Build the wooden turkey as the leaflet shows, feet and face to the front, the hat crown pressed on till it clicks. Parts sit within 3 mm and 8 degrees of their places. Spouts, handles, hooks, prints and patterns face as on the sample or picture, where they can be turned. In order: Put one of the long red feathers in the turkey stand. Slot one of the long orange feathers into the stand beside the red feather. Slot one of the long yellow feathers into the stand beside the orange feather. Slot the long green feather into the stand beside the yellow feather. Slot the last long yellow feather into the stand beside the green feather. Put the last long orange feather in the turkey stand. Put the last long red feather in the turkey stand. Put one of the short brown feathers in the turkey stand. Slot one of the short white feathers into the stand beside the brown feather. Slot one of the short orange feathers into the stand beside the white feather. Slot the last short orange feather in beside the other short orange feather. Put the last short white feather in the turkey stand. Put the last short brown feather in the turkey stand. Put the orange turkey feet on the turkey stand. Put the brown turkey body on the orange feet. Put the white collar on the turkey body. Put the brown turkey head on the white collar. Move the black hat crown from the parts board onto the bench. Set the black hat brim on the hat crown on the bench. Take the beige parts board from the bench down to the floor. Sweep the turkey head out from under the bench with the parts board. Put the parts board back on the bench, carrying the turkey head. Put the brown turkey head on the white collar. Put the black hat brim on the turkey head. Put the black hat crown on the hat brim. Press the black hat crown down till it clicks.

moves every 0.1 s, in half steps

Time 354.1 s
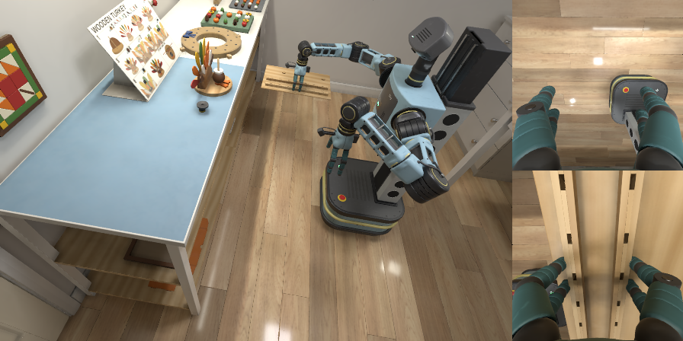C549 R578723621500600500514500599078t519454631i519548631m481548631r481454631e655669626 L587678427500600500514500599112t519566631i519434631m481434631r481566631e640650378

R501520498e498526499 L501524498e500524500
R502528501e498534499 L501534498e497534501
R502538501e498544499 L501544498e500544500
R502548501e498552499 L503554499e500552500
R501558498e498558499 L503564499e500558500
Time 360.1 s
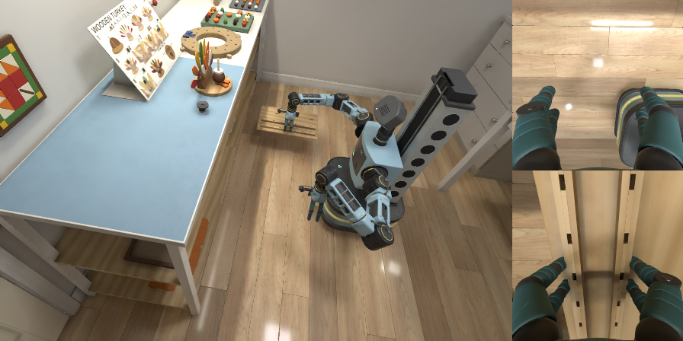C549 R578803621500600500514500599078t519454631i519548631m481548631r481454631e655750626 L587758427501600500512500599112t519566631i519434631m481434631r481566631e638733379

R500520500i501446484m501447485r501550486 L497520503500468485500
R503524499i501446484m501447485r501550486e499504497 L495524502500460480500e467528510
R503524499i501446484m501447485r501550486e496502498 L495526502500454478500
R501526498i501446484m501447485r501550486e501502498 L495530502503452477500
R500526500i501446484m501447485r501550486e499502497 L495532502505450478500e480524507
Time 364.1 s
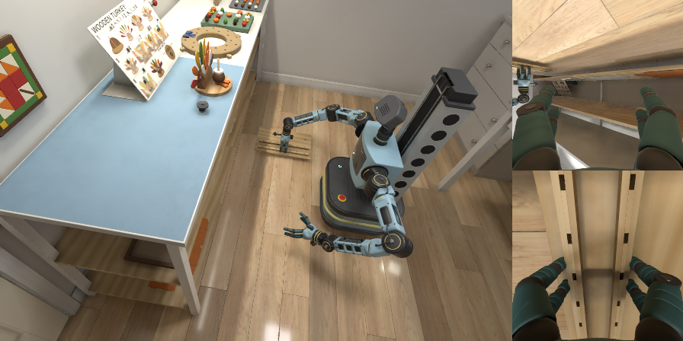C549 R578853620501600500514500599078t519454631i519548631m481548631r481454631e647767617 L577818437431535563433501426112t519566631i519434631m481434631r481566631e660742376

R500508500i501446484m501447485r501550486 L496594500503468508500
R498508499i501446484m501447485r501550486 L494604493500474506500
R500508500503500499500i501446484m501447485r501550486 L496608494498480504500e368556544
R500508500i501446484m501447485r501550486 L499600497e405568545
R500508500i501446484m501447485r501550486 L501582503e443564537
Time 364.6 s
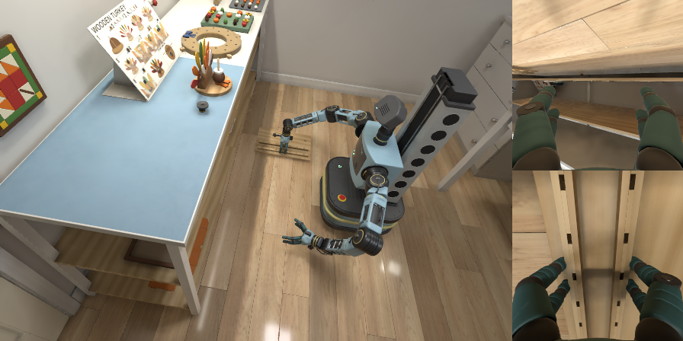C549 R578856620501600500514500599078t519454631i519548631m481548631r481454631e646768616 L576835436421531553444500417112t519566631i519434631m481434631r481566631e633749381

Ri501446484m501447485r501550486 L503552503e470546524
Ri501446484m501447485r501550486 L501528503e488526512
Ri501446484m501447485r501550486
Ri501446484m501447485r501550486 L500502500
Ri501446484m501447485r501550486 L500500500500500500500
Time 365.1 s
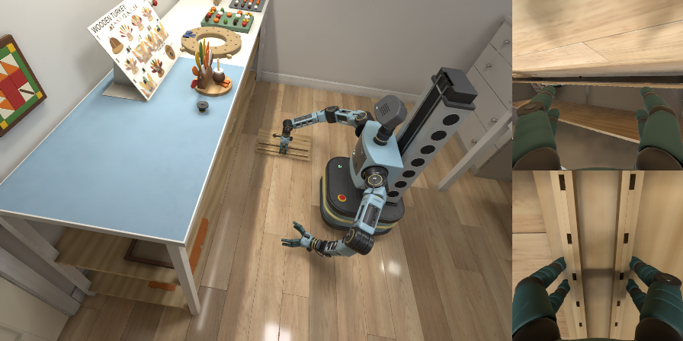C549 R578857620501600500514500599078t519454631i519548631m481548631r481454631e646768616 L576844437420531552446500416112t519566631i519434631m481434631r481566631e629755384

Ri501446484m501447485r501550486
Ri501446484m501447485r501550486
Ri501446484m501447485r501550486
R499494502i501446484m501447485r501550486
R497496503i501446484m501447485r501550486
Ri501446484m501447485r501550486
Ri501446484m501447485r501550486
R499494502i501446484m501447485r501550486
Ri501446484m501447485r501550486
Ri501446484m501447485r501550486
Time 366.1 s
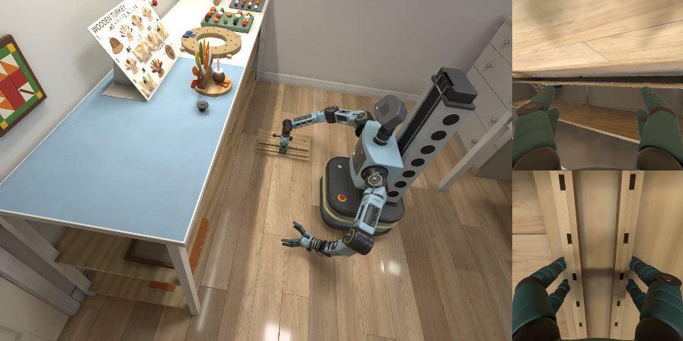C549 R578857621501600500514500599078t519454631i519548631m481548631r481454631e646768615 L576844437420531552445500416112t519566631i519434631m481434631r481566631e630755384

Ri501446484m501447485r501550486
R495496502i501446484m501447485r501550486
R482502506i501446484m501447485r501550486
R472506510i501446484m501447485r501550486
R464508513i501446484m501447485r501550486
R469506511504498500500i501446484m501447485r501550486
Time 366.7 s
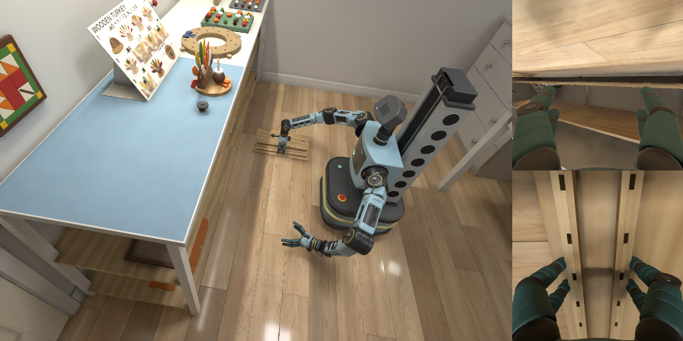C549 R574859622501600500514500599078t519454631i519548631m481548631r481454631e642770612 L576844437420531552445500416112t519566631i519434631m481434631r481566631e630755384

R480502507i501446484m501447485r501550486
Ri501446484m501447485r501550486
Ri501446484m501447485r501550486
Ri501446484m501447485r501550486
Ri501446484m501447485r501550486
Ri501446484m501447485r501550486
R499498502502502501500i501446484m501447485r501550486
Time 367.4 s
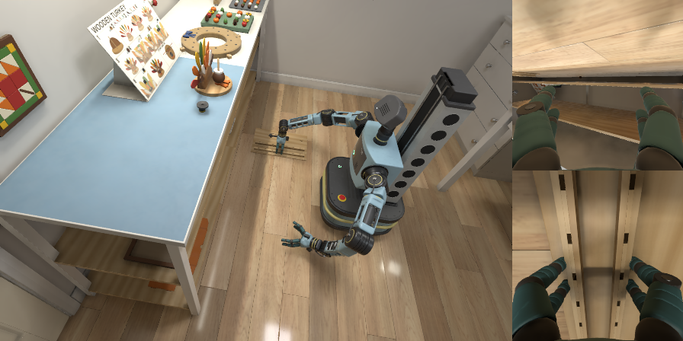C549 R572860623501600501513499599078t519454631i519548631m481548631r481454631e638770610 L576844437420531552445500416112t519566631i519434631m481434631r481566631e630755384

R497500501i501446484m501447485r501550486
R497504501i501446484m501447485r501550486
R497504501i501446484m501447485r501550486
R497504501i501446484m501447485r501550486
R497504501i501446484m501447485r501550486
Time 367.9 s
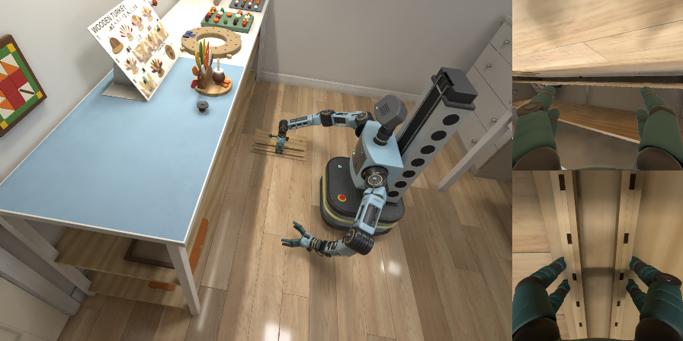C549 R572861623501600500514500599078t519454631i519548631m481548631r481454631e638771609 L576844437420531552445500416112t519566631i519434631m481434631r481566631e630755384

R500506500502500501500i501446484m501447485r501550486
R500496500i501446484m501447485r501550486
Ri501446484m501447485r501550486
Ri501446484m501447485r501549486
Ri501446484m501447485r501549486
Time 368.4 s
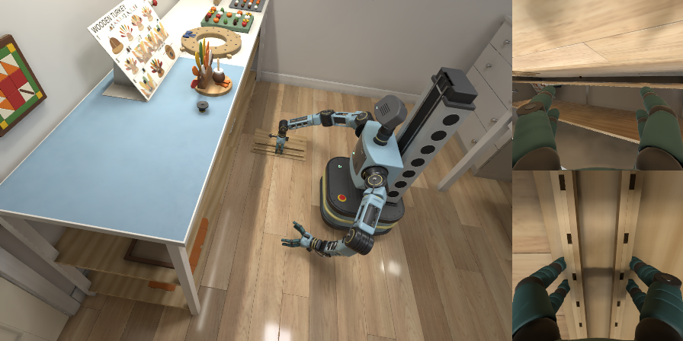C549 R571861623501600500514500599078t519454631i519548631m481548631r481454631e638771609 L576844437420531552445500416112t519566631i519434631m481434631r481566631e630755384

Ri501446484m501447485r501549486
Ri501446484m501447485r501549486
R500498500500500500500t500525499i501463495m501464495r501534495
Rt500506500i500491500m500491500r500508500
Rt500499500i500502500m500502500r500499500
Rt500497500i500503500m500503500r500497500
Rt500493500i500506500m500506500r500494500
Rt500487500i500511500m500512500r500488500
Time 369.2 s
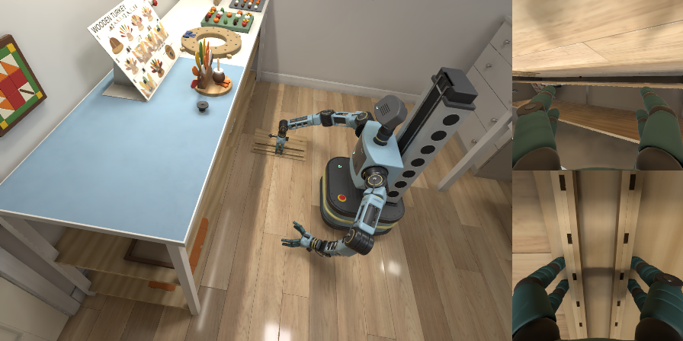C549 R571861623501600500514500599084t519450631i519551631m481551631r481451631e638771609 L576844437420531552445500416112t519566631i519434631m481434631r481566631e630755384

R500500500t500491500i500508500m500509500r500491500
Rm500504500
hold
Rt500501500
Ri500499500
Re505514493
